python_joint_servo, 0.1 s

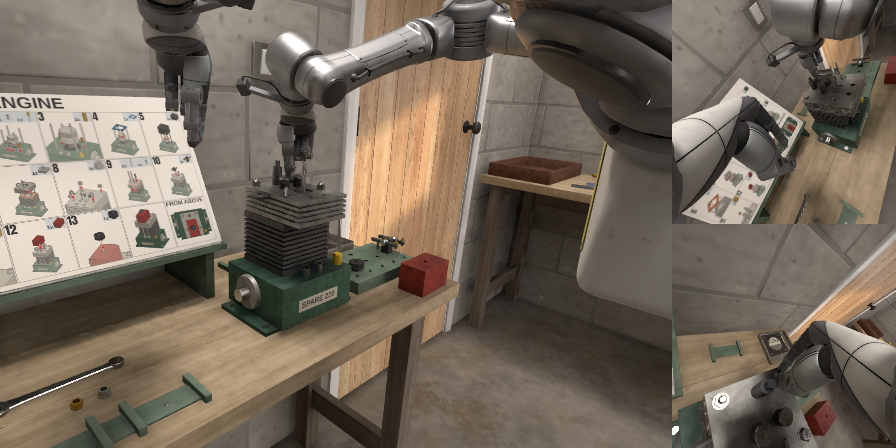R joints 97 34 -95 98 71 -94 134, 696 -70 255, 0 0 -100, 64 -77 0, 0, tips 17 40 134, 17 63 134, 7 49 68, -11 46 60. L joints 109 79 -106 129 78 -39 45, 595 195 352, 0 0 -100, -81 58 0, 11, tips 15 -31 134, 16 -70 136, 7 -47 80, -11 -44 71. Torso joints 690. Base. Camera 43 512 422, 64 -71 -29, -73 -68 6
right.servo_j([1.691, 0.600, -1.661, 1.712, 1.245, -1.643, 2.339])
right.gripper.move(0.000)
right.move_thumb(0.017, 0.040, 0.134)
right.move_index(0.017, 0.063, 0.134)
right.move_middle(0.007, 0.049, 0.068)
right.move_ring(-0.011, 0.046, 0.060)
left.servo_j([1.904, 1.376, -1.849, 2.250, 1.364, -0.685, 0.783])
left.gripper.move(0.011)
left.move_thumb(0.015, -0.031, 0.134)
left.move_index(0.016, -0.070, 0.136)
left.move_middle(0.007, -0.047, 0.080)
left.move_ring(-0.011, -0.044, 0.071)
torso.move(0.690)
base.move(0.000, 0.000, 0.000)

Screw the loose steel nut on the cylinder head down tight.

right.servo_j([1.693, 0.638, -1.684, 1.763, 1.185, -1.565, 2.244])
right.move_thumb(0.017, 0.040, 0.133)
right.move_index(0.018, 0.063, 0.134)
right.move_middle(0.007, 0.049, 0.069)
right.move_ring(-0.011, 0.046, 0.061)
left.servo_j([1.901, 1.374, -1.850, 2.250, 1.357, -0.684, 0.788])
left.move_index(0.016, -0.071, 0.136)
torso.move(0.692)
